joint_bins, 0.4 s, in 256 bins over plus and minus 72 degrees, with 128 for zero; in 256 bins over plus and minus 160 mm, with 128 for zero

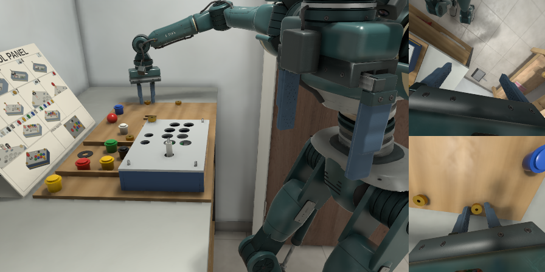R joints 102 82 -121 71 -82 73 -102, 387 -614 28, -1 0 -100, 100 -1 -1, 34. L joints 108 71 -80 124 -70 108 -123, 335 289 256, 0 0 -100, 0 100 0, 110. Torso joints 407. Base. Camera 546 537 401, -29 -86 -42, -95 32 -1

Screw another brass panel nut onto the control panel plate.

128 128 128 128 128 127 128 0 128 128 128 128 128 128 128 255 128 128 128 128
